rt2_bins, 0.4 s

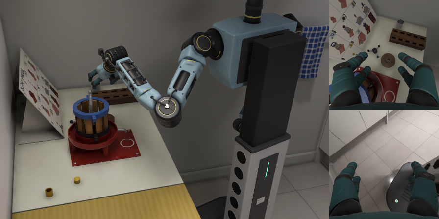R 43 -235 602, -51 -47 -72, -56 82 -13, 112, tips 19 -66 131, 19 66 131, -19 66 131, -19 -66 131. L 373 499 1065, 65 3 -76, 4 -100 0, 64, tips 18 38 131, 19 -43 132, -19 -39 131, -19 42 131. Base. Camera -1047 1082 1857, 72 -46 -52, -52 -85 3

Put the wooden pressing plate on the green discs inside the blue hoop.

0 128 128 128 128 128 128 0 128 128 128 128 128 128 128 128 128 128 128 128 152 120 62 129 113 151 144 128 127 128 128 134 128 128 130 128 128 124 128 128 128 128
